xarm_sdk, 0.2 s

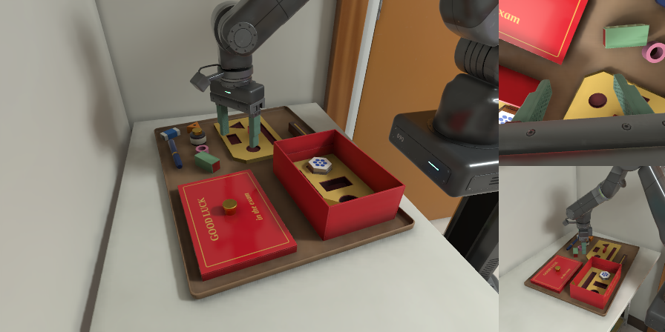R 593 -53 97, 0 1 -100, 64 -77 -1, 76. Base. Camera 670 538 433, -14 -81 -58, -98 18 -2
arm.set_servo_cartesian([592.5, -52.9, 97.1, -179.5, -0.1, 39.4])
arm.set_gripper_position(589)
base.move(0.0, 0.0, 0.0)

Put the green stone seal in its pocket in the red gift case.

arm.set_servo_cartesian([636.9, -67.6, 79.9, -179.8, -0.2, 39.4])
